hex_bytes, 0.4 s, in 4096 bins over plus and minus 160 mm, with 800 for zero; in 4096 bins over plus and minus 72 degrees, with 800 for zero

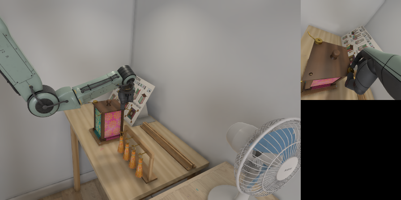R -100 467 967, 0 100 4, 2 -4 100, 7, tips 22 38 128, 24 75 130, 8 53 77, -13 50 69. Base. Camera 660, 4 39 92, 99 -10 0

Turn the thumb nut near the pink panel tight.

8077E67FD8027D6B44FFF8018107F67FD7F17F88008087F27F381C7F1800800800
